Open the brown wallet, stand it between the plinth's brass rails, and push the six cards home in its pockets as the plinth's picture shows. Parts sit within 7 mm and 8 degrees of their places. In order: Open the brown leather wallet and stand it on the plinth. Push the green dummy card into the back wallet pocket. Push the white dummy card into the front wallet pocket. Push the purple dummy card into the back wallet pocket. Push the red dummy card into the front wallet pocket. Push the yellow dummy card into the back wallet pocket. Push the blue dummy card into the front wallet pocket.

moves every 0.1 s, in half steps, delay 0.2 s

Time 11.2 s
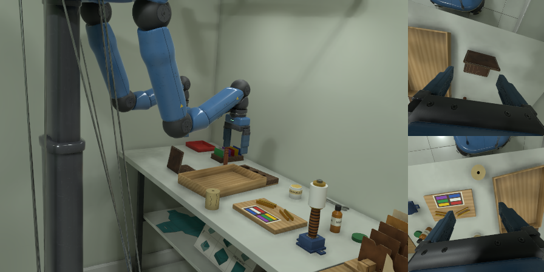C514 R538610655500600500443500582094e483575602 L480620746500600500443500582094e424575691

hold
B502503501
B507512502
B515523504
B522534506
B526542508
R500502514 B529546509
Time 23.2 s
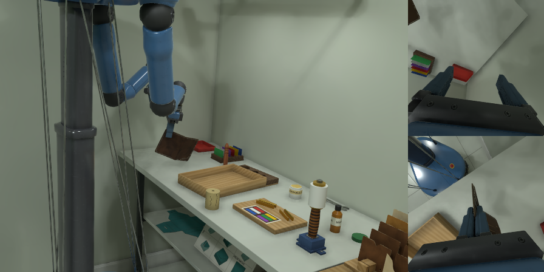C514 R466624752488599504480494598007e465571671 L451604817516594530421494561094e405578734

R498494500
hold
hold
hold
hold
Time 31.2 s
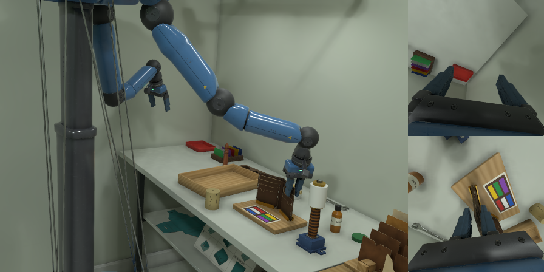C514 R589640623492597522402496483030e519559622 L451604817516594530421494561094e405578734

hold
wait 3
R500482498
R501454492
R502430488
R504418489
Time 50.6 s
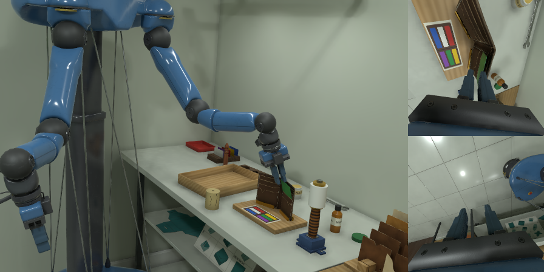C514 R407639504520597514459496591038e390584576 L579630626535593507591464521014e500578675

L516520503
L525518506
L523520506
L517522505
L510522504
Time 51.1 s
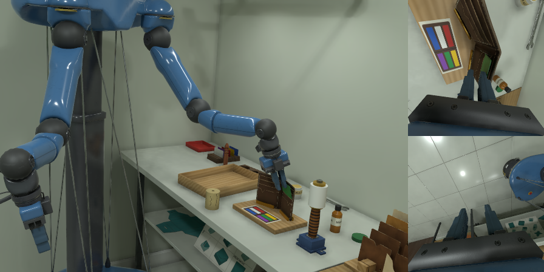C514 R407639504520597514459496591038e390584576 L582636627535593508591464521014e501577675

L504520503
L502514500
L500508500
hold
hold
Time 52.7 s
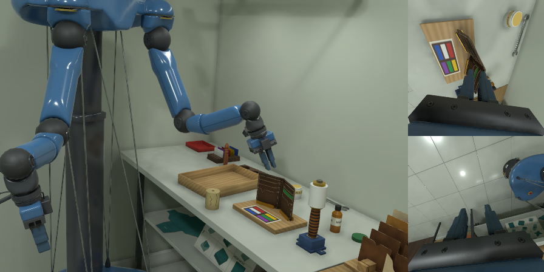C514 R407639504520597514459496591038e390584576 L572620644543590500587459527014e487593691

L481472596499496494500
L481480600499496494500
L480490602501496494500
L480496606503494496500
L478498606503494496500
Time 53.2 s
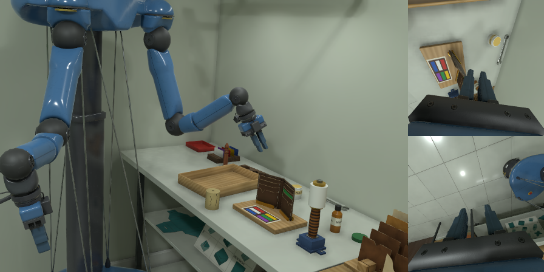C514 R407639504520597514459496591038e390584576 L566610672550587499582453532014e475601707

L478500604503494496500
L478500606504494499500
L478500606504496501500
L478500606504496503500
L476500603504494503500
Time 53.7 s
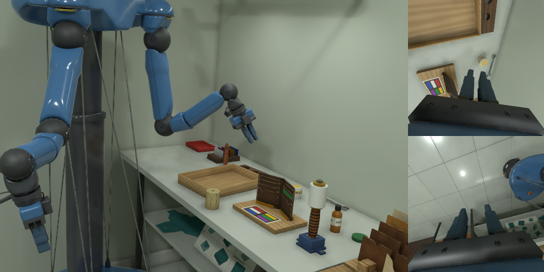C514 R407639504520597514459496591038e390584576 L560610699552585503580450535014e465603715

L476500603504494503500
L476500605505494505500
L476500605505494507500
L476502605505494509500
L476502605504494511500
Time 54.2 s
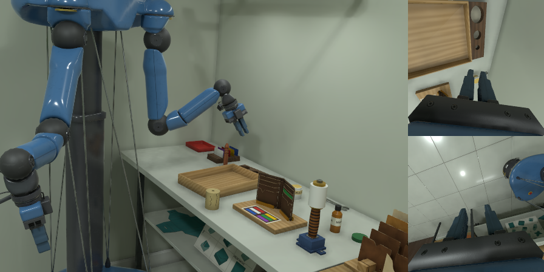C514 R407639504520597514459496591038e390584576 L552610731548587508579452537014e458604719

L476500605504494511500
L476502605506494513500
L474502605506494515500
L475510601504494515500
L475518597501494516500
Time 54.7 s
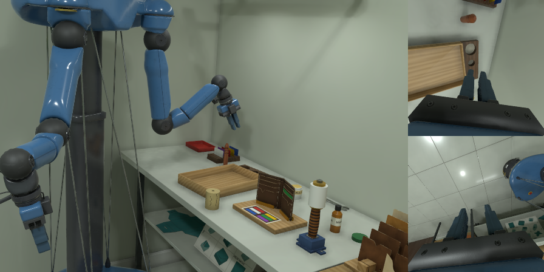C514 R407639504520597514459496591038e390584576 L546611757540591513582458540014e463603722

L477530589499494516500
L480540584497494516500
L479552577495496517500
L480564572493496519500
L481574566491494519500
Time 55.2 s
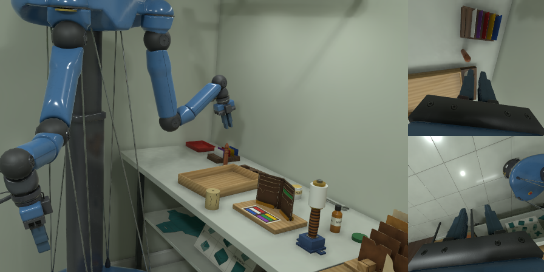C514 R407639504520597514459496591038e390584576 L538619785524596513585473545014e471601733

L481580562491494519500
L482582558489496518500
L482580556489496516500
L486562544492496513500
L491540529496498510500
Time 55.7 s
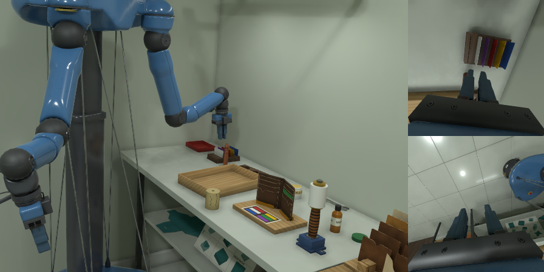C514 R407639504520597514459496591038e390584576 L533638801507600504587491549014e475598742

L496518513
L500504502500500502500
hold
hold
L498514500500498498500
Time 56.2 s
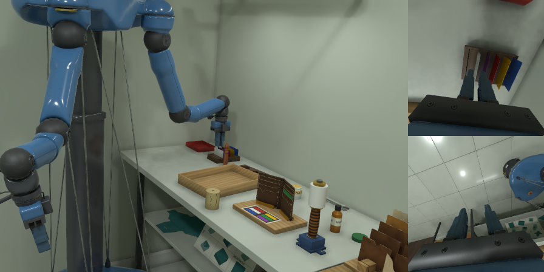C514 R407639504520597514459496591038e390584576 L531648808500600500586500551014e479595748

L498528500
L498532500
L500528500
L500516500
hold
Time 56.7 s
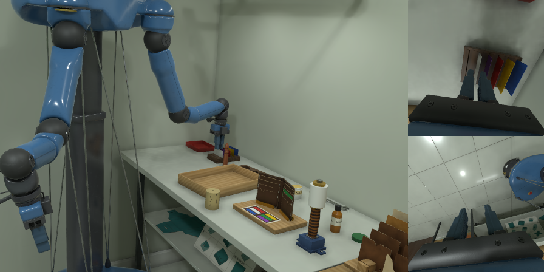C514 R407639504520597514459496591038e390584576 L530654808500600500586500552014e478595747

hold
L500500500500500500486
hold
hold
hold
hold
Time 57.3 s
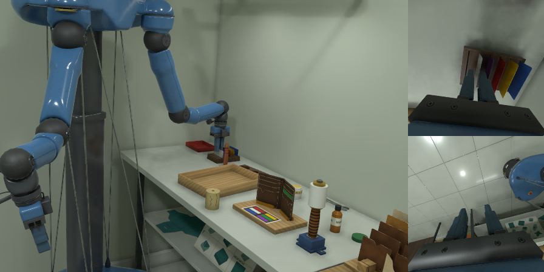C514 R407639504520597514459496591038e390584576 L530655808500600500586500552011e478595747

hold
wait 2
L500478500
L498454500
L495434495
L488426486502500500500
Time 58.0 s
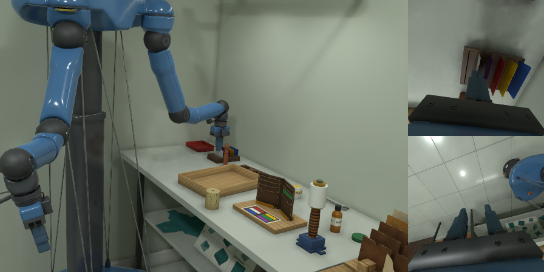C514 R407639504520597514459496591038e390584576 L530652808500600500586500552000e478595747

L470450462505500497500
L452486435505498495500
L453504417503498494500
L465506411503498494500
L479506407503498494500
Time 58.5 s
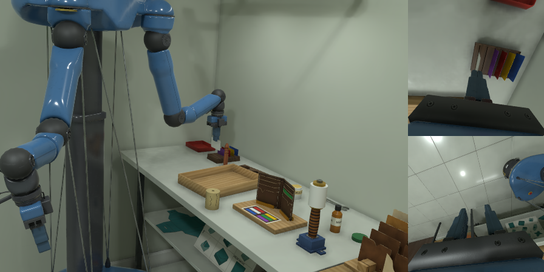C514 R407639504520597513459496591038e390584576 L524640800503600503585496552000e471600739

L494504404503496496500
L509498400501496496500
L518496396499496496500
L522496394499496496500
L524494395499494494500
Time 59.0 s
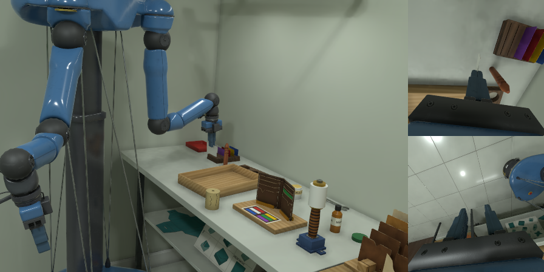C514 R407639504520597513459496591038e390584576 L520640773508599507583490554000e456604721

L526494395497494493500
L526494393497496495500
L526494393499496496500
L526494395499496496500
L526494395497494495500
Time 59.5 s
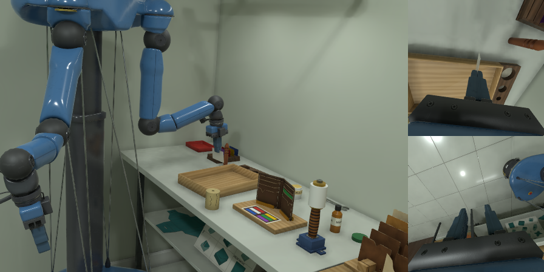C514 R407639504520597514459496591038e390584576 L527639744512599507580486558000e447604716

L526494393497494495500
L528494393499496496500
L528494393499496496500
L526494393497496493500
L526494393497494493500
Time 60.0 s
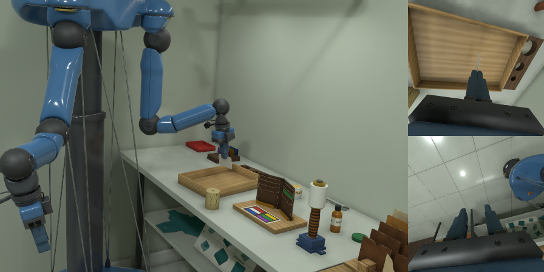C514 R407639504520597514459496591038e390584576 L534637715516598507577483562000e449604718

L528492393
L528492393499496496500
L526492393499494496500
L526492393499494496500
L528492393499496496500
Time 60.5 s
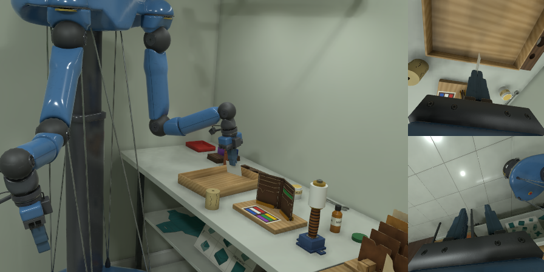C514 R407639504520597513459496591038e390584576 L541635685520598508573480566000e461604714

L528492395499496496500
L535490403503492496500
L542486408509488497500
L553482416513484498500
L561480427516482499500
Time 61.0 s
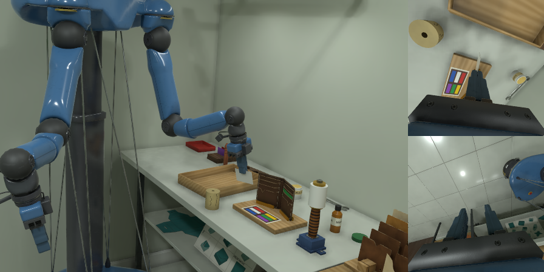C514 R407639504520597513459496591038e390584576 L551633654523597512567475570000e480597694

L560484458516484501500
L553492489512490502500
L542500517506494501500
L529502529500498498500
L516502523
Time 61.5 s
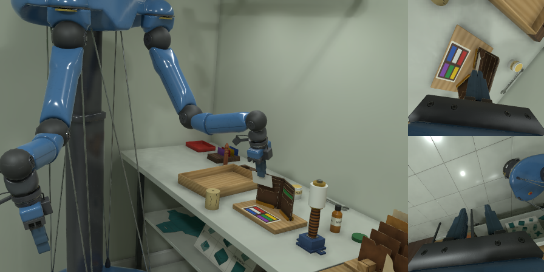C514 R407640504520597514459496591038e390584576 L565630641520594527557466575000e495584679

hold
hold
hold
hold
L503502505
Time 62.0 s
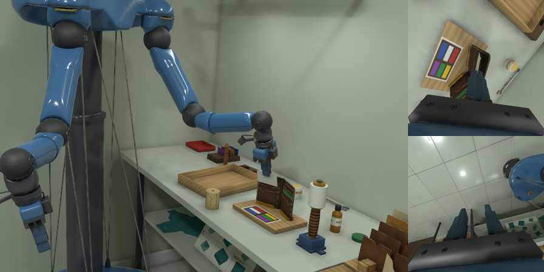C514 R407639504520597513459496591038e390584576 L569630646521594527557466575000e497584681

L507504507
L507504507
L507504507
L503506505
L500508500
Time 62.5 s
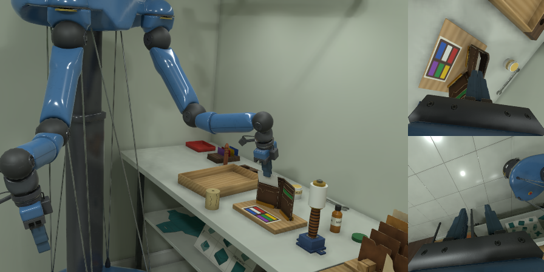C514 R407639504520597514459496591038e390584576 L571631647521594527557466575000e497584681

L498510500
L498510500
hold
hold
hold
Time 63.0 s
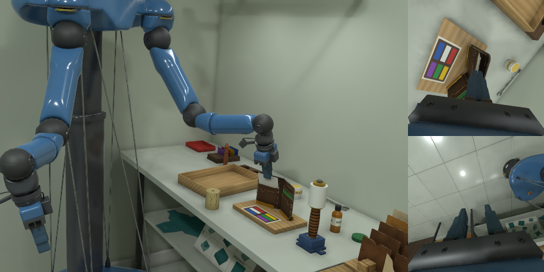C514 R407639504520597514459496591038e390584576 L571633647521594527556465575000e497584682

L500502500500500502514
hold
hold
hold
hold
hold
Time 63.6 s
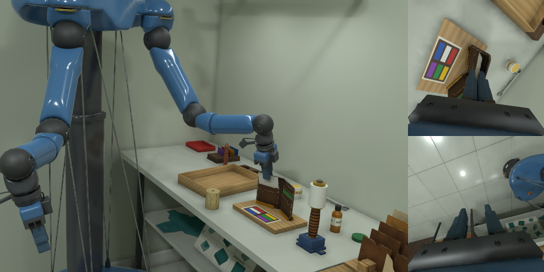C514 R407639504520597514459496591038e390584576 L571633647521594527557466575013e497584681

L498492498500500498500
L495478493502498498500
L488476486502498498500
L482484477
L482502477
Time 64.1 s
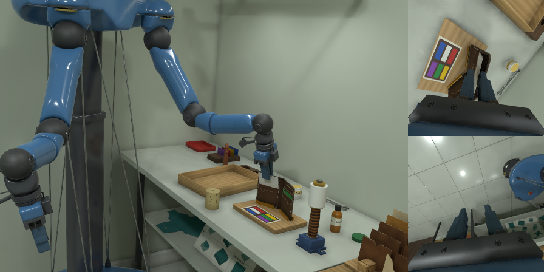C514 R407639504520597514459496591038e390584576 L570631646521594528556465575014e497583681

L488518486
L500526502
L510522514
L515518521
L515520521
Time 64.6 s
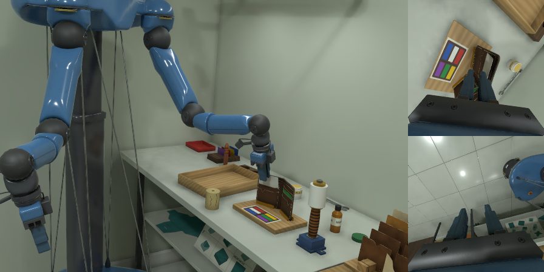C514 R407639504520597514459496591038e390584576 L567633642521593529556464575014e496583679

L510522514
L507522507
L503520505
L502514502
L500510502
